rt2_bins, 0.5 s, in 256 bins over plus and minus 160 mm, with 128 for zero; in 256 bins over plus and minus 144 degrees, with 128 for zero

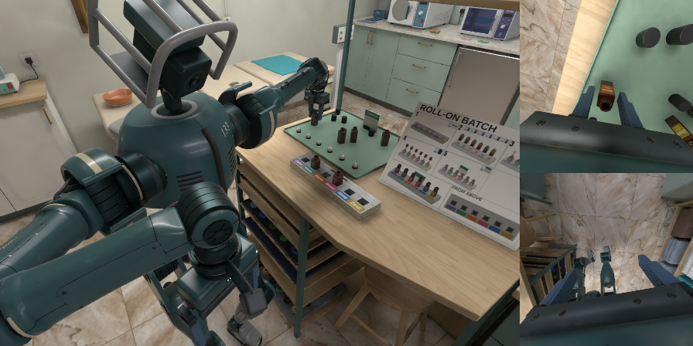R 366 -199 232, 0 0 -100, 0 -100 0, 110. L -58 797 53, 1 -1 -100, 99 -11 1, 42. Base. Camera 580 -348 685, -53 60 -60, 77 64 -4

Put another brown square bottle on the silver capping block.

0 128 128 128 128 128 128 0 127 126 128 128 128 129 158 128 128 128
